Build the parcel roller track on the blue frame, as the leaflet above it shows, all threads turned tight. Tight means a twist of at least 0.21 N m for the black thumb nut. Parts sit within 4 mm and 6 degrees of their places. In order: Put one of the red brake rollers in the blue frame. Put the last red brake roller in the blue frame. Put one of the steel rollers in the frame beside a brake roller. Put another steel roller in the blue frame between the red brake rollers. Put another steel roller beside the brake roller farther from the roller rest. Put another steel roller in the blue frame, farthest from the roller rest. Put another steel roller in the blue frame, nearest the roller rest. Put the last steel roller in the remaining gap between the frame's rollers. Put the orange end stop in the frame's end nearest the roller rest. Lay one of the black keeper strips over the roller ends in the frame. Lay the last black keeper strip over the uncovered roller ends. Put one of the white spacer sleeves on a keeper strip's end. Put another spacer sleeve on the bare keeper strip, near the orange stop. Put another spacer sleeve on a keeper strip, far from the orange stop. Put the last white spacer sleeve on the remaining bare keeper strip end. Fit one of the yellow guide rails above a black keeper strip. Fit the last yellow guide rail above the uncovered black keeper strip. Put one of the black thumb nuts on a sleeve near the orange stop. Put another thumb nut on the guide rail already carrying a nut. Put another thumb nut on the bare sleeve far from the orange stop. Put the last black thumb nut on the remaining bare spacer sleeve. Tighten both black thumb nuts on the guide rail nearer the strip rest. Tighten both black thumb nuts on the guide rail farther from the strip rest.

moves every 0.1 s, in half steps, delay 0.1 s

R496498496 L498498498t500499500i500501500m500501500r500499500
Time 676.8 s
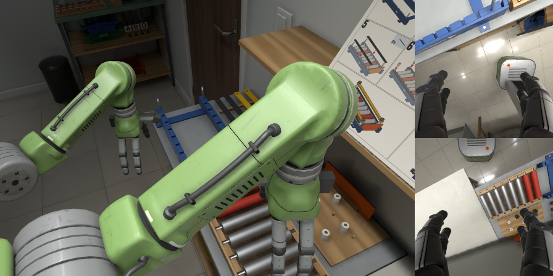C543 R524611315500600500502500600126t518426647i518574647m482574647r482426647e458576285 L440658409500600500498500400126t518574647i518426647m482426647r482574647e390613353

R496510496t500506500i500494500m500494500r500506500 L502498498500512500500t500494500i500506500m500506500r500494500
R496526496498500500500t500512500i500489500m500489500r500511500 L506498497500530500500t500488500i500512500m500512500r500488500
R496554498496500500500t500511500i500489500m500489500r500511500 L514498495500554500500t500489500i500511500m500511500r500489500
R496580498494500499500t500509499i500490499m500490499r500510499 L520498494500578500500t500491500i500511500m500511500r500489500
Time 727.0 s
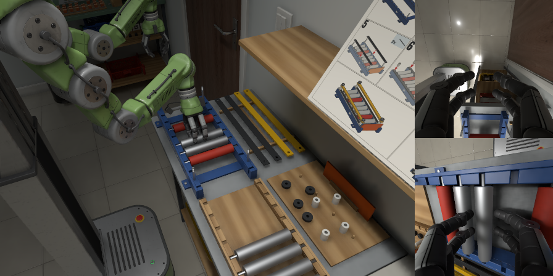C543 R483684454515592464464539585036t519475646i518526646m482526647r482475646e430633413 L437657565500600500592500538033t518525647i518475647m482475647r482525647e394618506

R505452486
R513464465
R519478446
R524484432498502500500e497504470
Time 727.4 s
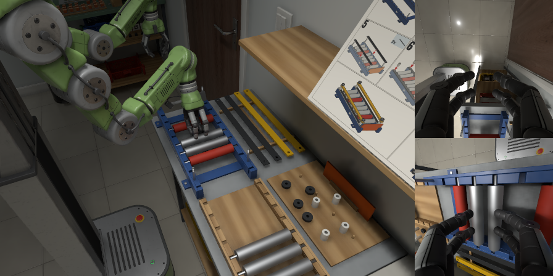C543 R485676447515592464465539585036t519474646i518526646m482526647r482474646e429634409 L437657565500600500592500538033t518525647i518475647m482475647r482525647e394618506

R530492417e497508466
R535500406e494510460
R539502400e492510461
R539500400e493506465
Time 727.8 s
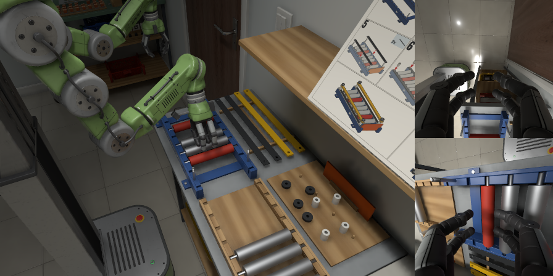C543 R493676428514592464466539586036t519474646i518526646m482526647r482474646e428636401 L437657565500600500592500538033t518525647i518475647m482475647r482525647e394618506

R537502400e493506469
R539502400e496504474
R539502400e498502478
R539500400e502502482
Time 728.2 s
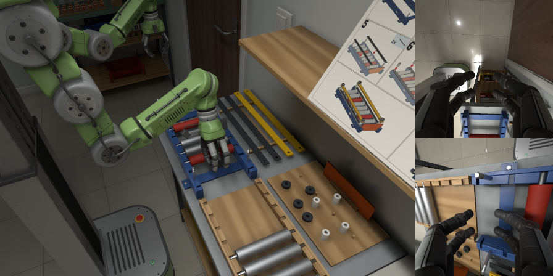C543 R501676409514592464466539586036t519474646i518526646m482526647r482474646e426637396 L437657565500600500592500538033t518525647i518475647m482475647r482525647e394618506

R537502400e506500483
R537502400e511500485
R537500402e517494486
R539502402e523494486
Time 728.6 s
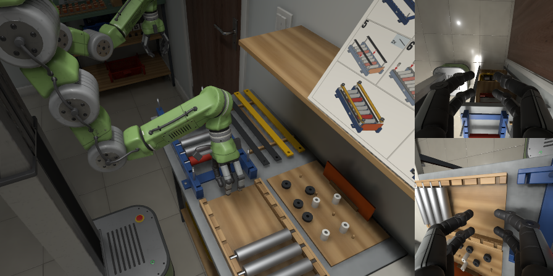C543 R510677384514592464466539586036t519474646i518526646m482526647r482474646e428637391 L437657565500600500592500538033t518525647i518475647m482475647r482525647e394618506

R539504402e527494485
R537510402e531494483
R535518406
R532522415
